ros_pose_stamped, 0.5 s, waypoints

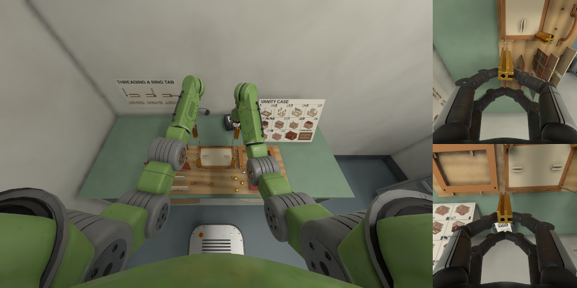R 646 -119 255, 20 -1 -98, 2 100 -1, 16, tips 19 -16 146, 18 16 146, -18 5 142, -18 -5 142. L 637 148 258, 1 21 -98, -100 4 0, 16, tips 18 16 145, 18 -16 146, -18 -4 142, -18 5 142. Base. Head 0 56. Camera 108 0 869, 56 0 -83, 0 -100 0
right_pose: {position: {x: 0.6464, y: -0.1194, z: 0.2554}, orientation: {x: 0.008, y: 0.995, z: -0.004, w: 0.101}}
right_gripper: {position: 0.0159}
right_thumb: {thumb_x: 0.0185, thumb_y: -0.0158, thumb_z: 0.1456}
right_index: {index_x: 0.0184, index_y: 0.0161, index_z: 0.1458}
right_middle: {middle_x: -0.0184, middle_y: 0.0049, middle_z: 0.1416}
right_ring: {ring_x: -0.0184, ring_y: -0.0049, ring_z: 0.1416}
left_pose: {position: {x: 0.6371, y: 0.1477, z: 0.2582}, orientation: {x: -0.689, y: 0.717, z: 0.074, w: 0.076}}
left_gripper: {position: 0.0159}
left_thumb: {thumb_x: 0.0182, thumb_y: 0.0160, thumb_z: 0.1453}
left_index: {index_x: 0.0184, index_y: -0.0159, index_z: 0.1458}
left_middle: {middle_x: -0.0184, middle_y: -0.0045, middle_z: 0.1415}
left_ring: {ring_x: -0.0184, ring_y: 0.0053, ring_z: 0.1415}
base: {forward: 0.0000, left: 0.0000, turn_left: 0.000}
head: {pan: 0.001, tilt: 0.978}

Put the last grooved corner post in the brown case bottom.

right_pose: {position: {x: 0.6544, y: -0.1034, z: 0.2454}, orientation: {x: 0.006, y: 0.995, z: 0.000, w: 0.103}}
right_gripper: {position: 0.0017}
right_thumb: {thumb_x: 0.0185, thumb_y: 0.0102, thumb_z: 0.1326}
right_index: {index_x: 0.0184, index_y: -0.0214, index_z: 0.1245}
right_middle: {middle_x: -0.0184, middle_y: -0.0189, middle_z: 0.1270}
right_ring: {ring_x: -0.0184, ring_y: 0.0189, ring_z: 0.1270}
left_pose: {position: {x: 0.6351, y: 0.1257, z: 0.2442}, orientation: {x: -0.703, y: 0.703, z: 0.076, w: 0.068}}
left_gripper: {position: 0.0010}
left_thumb: {thumb_x: 0.0183, thumb_y: -0.0104, thumb_z: 0.1317}
left_index: {index_x: 0.0184, index_y: 0.0213, index_z: 0.1238}
left_middle: {middle_x: -0.0184, middle_y: 0.0201, middle_z: 0.1260}
left_ring: {ring_x: -0.0184, ring_y: -0.0188, ring_z: 0.1269}
base: {forward: 0.0002, left: 0.0008, turn_left: 0.001}
head: {pan: 0.003, tilt: 0.978}
